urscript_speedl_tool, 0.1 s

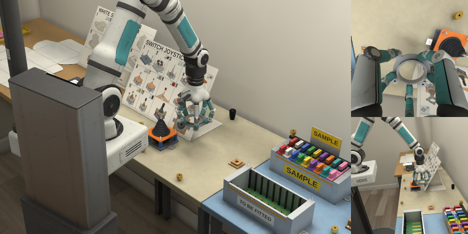R 76 1097 1799, 1 100 0, -4 0 100, 89, tips 0 -53 146, 40 -14 146, 31 42 146, -31 42 146, -40 -14 147. Base. Camera 2034, 0 52 86, 100 0 0

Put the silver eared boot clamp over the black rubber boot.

speedl(in_tool([0.182, 0.029, -0.040, 0.01, 0.01, 0.11]), a=5)
rq_move(135)
set_thumb([0.000, 0.000, 0.000])
set_index([0.000, 0.000, 0.000])
set_middle([0.000, 0.000, 0.000])
set_ring([0.000, 0.000, 0.000])
set_little([0.000, 0.000, 0.000])
set_base([0.000, 0.000, 0.00])
